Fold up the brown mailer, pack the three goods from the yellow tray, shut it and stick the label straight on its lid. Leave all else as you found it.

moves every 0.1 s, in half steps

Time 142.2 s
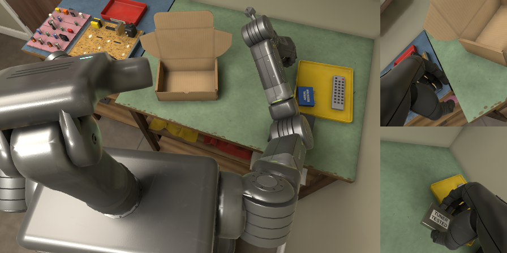C565 R561681395503600507595496532039t515518624i520571626m504571625r487571622l472567609e559663315 L421678382503600506455507411030t515476624i521431625m504431625r488430622l472428610e349651310

R361498496499438502500e478522491
R363498495499438502500
R365500495499438502500t498524495i500487497
R365500495499438502500
R365500495500440500500
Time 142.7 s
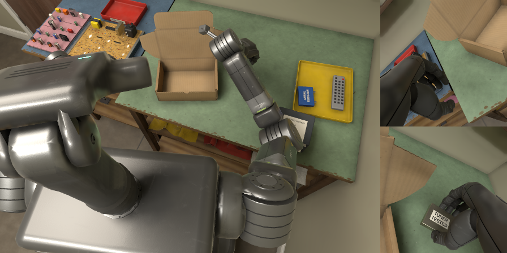C565 R532681395499600506571496570039t514518624i521571626m504571625r487571622l472567609e553668314 L421678382503600506455507411030t515476624i521431625m504431625r488430622l472428610e349651310

R365498495500440500500e469504511
R367498496500440500500e468500515
R367498496499438502500e467496519
R365498495499438502500e477484526
R367498496499442502500t501525494m500493498e476476530
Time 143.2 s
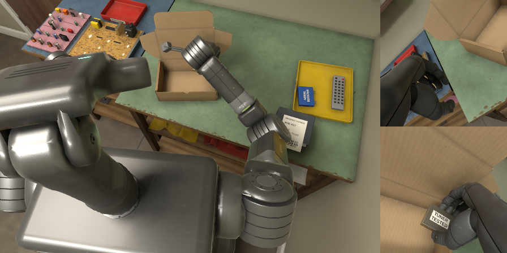C565 R499681394497600505528496596039t514517624i521571626m504571625r487571622l472567609e545668318 L421678382503600506455507411030t515476624i521431625m504431625r488430622l472428610e349651310

R367498496501448503500e461478532
R367498496499466502500
R373498496
R415496496
R463496497502500501500
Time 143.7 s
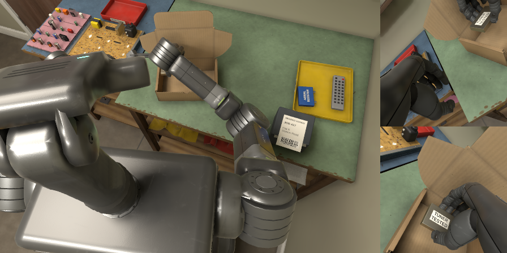C565 R469681394496600503504497600039t514518624i521571626m504571625r487571622l472567609e531664325 L421678382503600506455507411030t515476624i521431625m504431625r488430622l472428610e349651310

hold
R505498497501500503500 L505496497500500500500
hold
R501520498
R500556500
